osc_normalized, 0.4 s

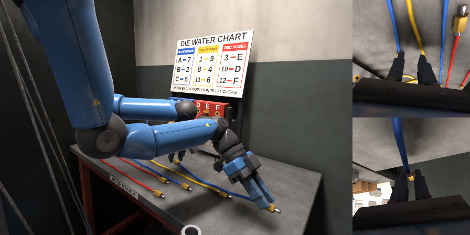R 467 -410 70, 7 -70 -71, 100 10 0, 18. L 461 -48 59, 13 39 -91, -95 31 0, 30. Base. Camera 23 -603 384, 61 76 -22, 79 -62 1

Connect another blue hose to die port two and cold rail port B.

[-0.433, -0.139, -0.003, 0.013, 0.004, -0.123, 1.00, 0.158, -0.003, -0.029, 0.008, -0.004, 0.054, 0.36, 0.000, 0.000, 0.000]
